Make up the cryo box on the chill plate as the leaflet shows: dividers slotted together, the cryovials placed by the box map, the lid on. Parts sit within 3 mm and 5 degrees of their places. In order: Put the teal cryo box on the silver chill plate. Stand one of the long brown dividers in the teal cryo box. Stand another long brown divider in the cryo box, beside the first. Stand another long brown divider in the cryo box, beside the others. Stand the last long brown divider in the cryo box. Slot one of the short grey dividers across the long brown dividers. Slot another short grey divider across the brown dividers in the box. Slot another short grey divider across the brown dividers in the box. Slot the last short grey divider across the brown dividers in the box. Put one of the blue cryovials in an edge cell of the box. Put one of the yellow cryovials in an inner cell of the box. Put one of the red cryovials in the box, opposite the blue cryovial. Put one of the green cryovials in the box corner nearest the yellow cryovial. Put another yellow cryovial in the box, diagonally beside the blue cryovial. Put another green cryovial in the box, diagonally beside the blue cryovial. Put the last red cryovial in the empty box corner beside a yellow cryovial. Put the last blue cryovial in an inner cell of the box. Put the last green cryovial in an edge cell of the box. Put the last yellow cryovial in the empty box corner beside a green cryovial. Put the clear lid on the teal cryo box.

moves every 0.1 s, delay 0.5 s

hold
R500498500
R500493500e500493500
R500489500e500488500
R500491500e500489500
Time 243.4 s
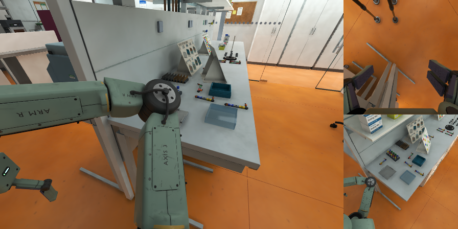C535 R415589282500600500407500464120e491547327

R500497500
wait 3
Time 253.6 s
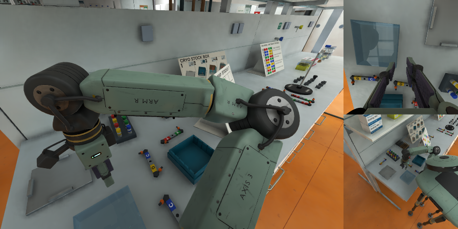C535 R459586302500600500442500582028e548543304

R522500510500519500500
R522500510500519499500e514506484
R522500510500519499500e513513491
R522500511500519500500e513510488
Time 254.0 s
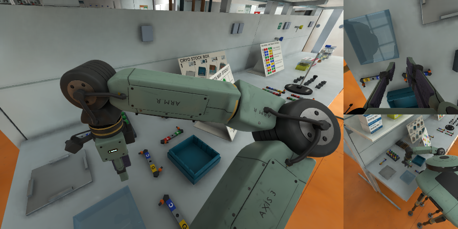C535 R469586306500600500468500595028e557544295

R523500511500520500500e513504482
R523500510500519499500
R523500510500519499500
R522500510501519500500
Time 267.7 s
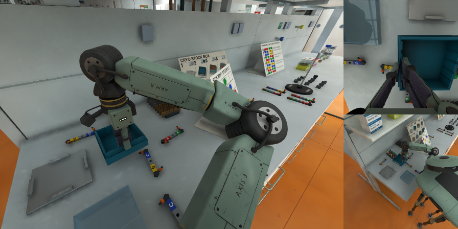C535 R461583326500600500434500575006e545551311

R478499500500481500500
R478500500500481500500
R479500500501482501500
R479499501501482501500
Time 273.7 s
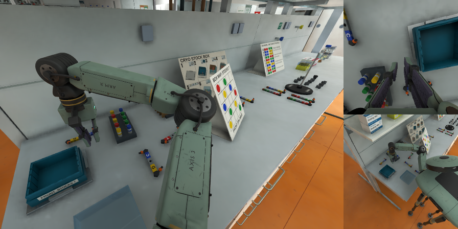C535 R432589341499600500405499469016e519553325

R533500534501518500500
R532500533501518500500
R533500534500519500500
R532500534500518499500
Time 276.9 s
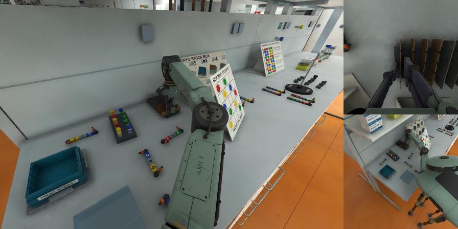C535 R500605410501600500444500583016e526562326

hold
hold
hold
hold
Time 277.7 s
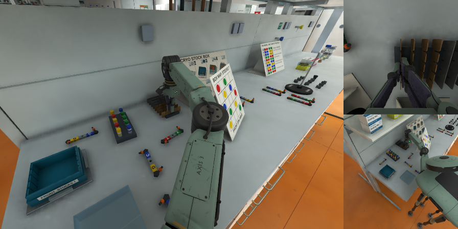C535 R500605410501600500444500583001e526562326

R515500480
R515500479
R515500480
R515500479
R515500479
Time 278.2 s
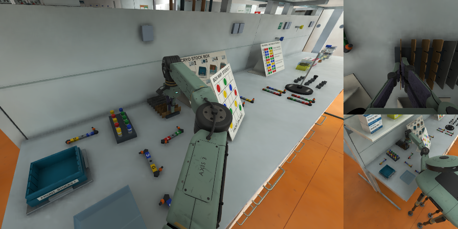C535 R502605407500600501444500583001e531562323

R514500479
R514500480
R513500482
R508500489
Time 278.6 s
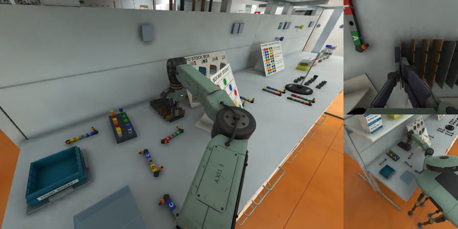C535 R508605399500600501444499583001e542562317

R503501495499500500500
hold
R501500500
R501500500
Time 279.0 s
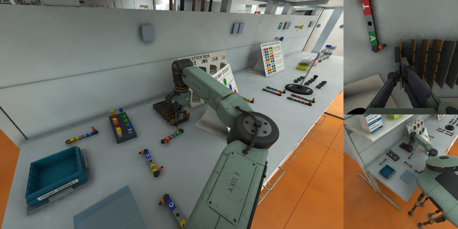C535 R513605391500600501444499583001e551562311

hold
hold
R500488499
R499475498
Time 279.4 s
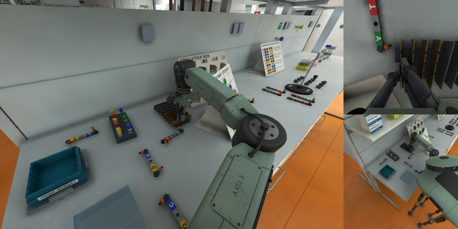C535 R513605390500600501444499583001e552562310

R490465492
R479465484
R468474476
R460485469
R457495466
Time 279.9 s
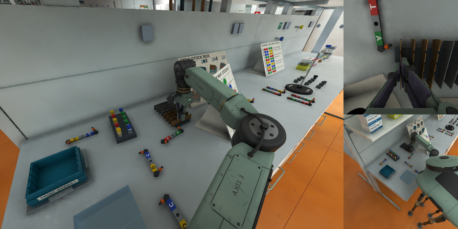C535 R513601390500600500444500583001e551559310

R456499465
R456500465e496493500
R456501466e493491501
R456501466499499501500
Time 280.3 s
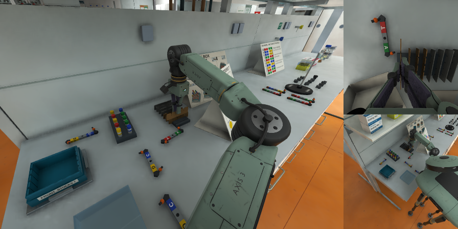C535 R503589382501600501444500583001e549553308

R455500466
R455500466
R456501466
R455500465
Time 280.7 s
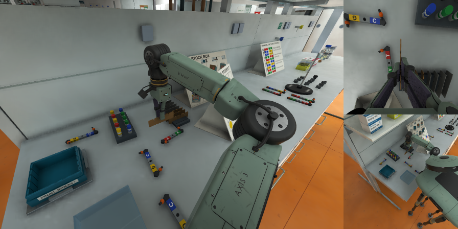C535 R485588367501600501444500583001e548549308

R455500465e477498514
R456500466e474504518
R456501466e471501517
R456500466e468496514
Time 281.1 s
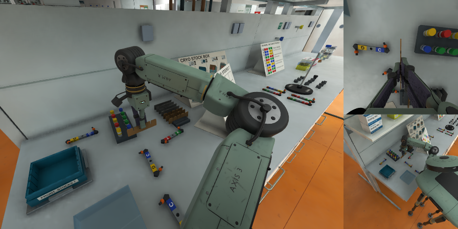C535 R466588353501600501443500582001e542546311

R457500465e464503517
R457500466e461504516
R457501467499499500500
R456501465e455500511
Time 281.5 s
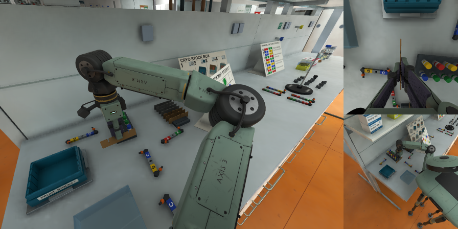C535 R447588338500600501443500582001e530545317

R458502467500499501500e455506511
R465505474e464505507
R475507481e474502503
R488506490
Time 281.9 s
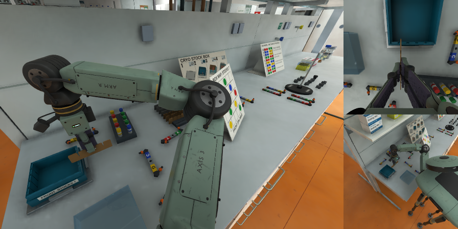C535 R428588323501600500443500582001e513544323

R497505497
R500503500
hold
hold
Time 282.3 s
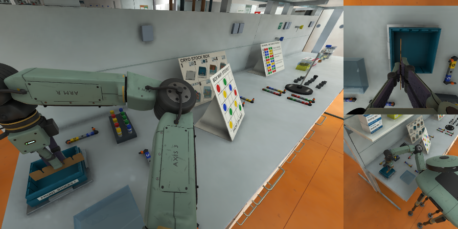C535 R411590311501600500442500581001e498546326

R500501500
R500502501
R500504501
R500505501500501500500
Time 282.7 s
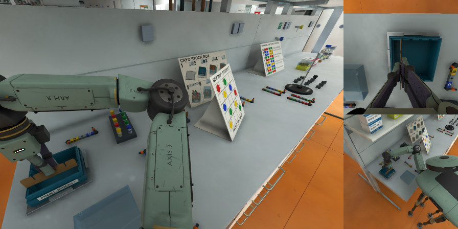C535 R410592309500600500442500581001e497546326

R500506500
R500505500
R500505500
R500505500
R500506500
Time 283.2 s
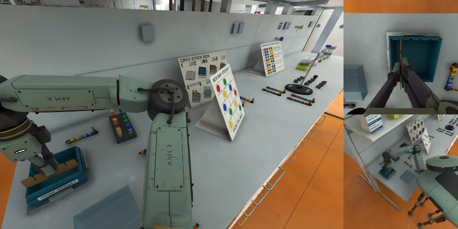C535 R409593309500600500442500582001e497547327

R500506500
R500505500
R500505500
R500505500
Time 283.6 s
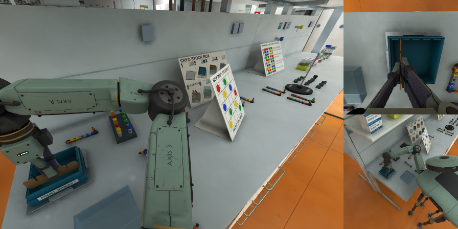C535 R409595309500600500443500582001e497548327

R500505500
R500505500
R500506500
R500506500
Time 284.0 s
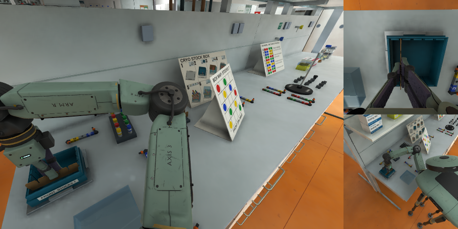C535 R409598309500600500443500582001e497549327

R500506500
R500505500
R500505500
R500505500
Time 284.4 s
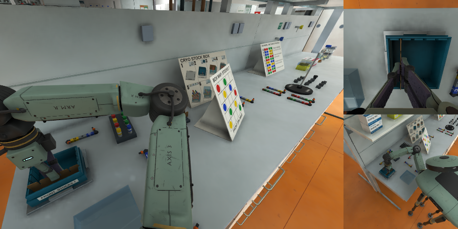C535 R409600309500600500443500582001e497550328

hold
hold
R500500500500500500500
hold
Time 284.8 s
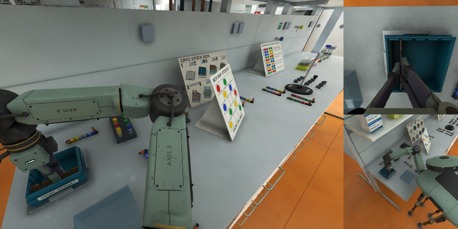C535 R409602309500600500443500582001e497551328

hold
hold
R500500500500500500510
R500500500500500500507
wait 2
R500499500500500500503
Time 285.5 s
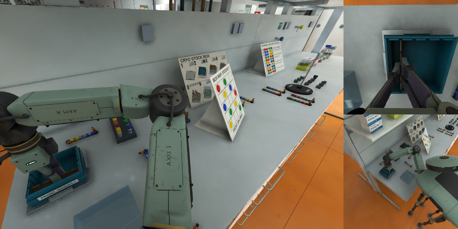C535 R409603309500600501443500582001e497551328

R501489501
R503476503499500501500
R513471512
R526473523
